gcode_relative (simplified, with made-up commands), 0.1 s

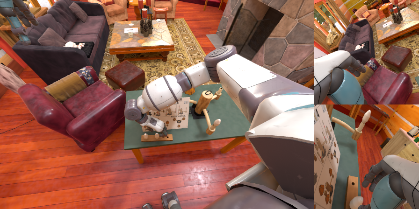R 426 -163 776, 0 0 -100, -70 -71 1, 43, tips 21 26 153, 34 89 154, 9 90 154. L 688 166 1336, 0 0 -100, -100 0 0, 119, tips 22 14 152, 30 -130 154, 6 -130 154. Base. Camera 129 -31 1512, 54 -25 -81, -42 -91 0

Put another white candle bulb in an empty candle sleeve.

T1 G91 G1 X0.2 Y0.5 Z-3.8 A0.0 B0.0 C0.0 S43.1
